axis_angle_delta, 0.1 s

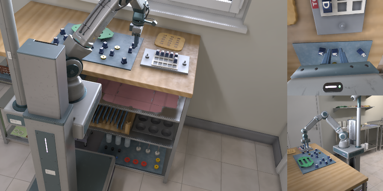R 530 -227 78, 0 0 -100, -100 -2 0, 25. Base. Camera -948 -418 971, 76 5 -65, 17 -98 11

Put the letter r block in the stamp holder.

position: 0.4 2.5 -1.2; rotation: 0.77 0.14 0.62 0.4
base: 0.0 0.0 0.0
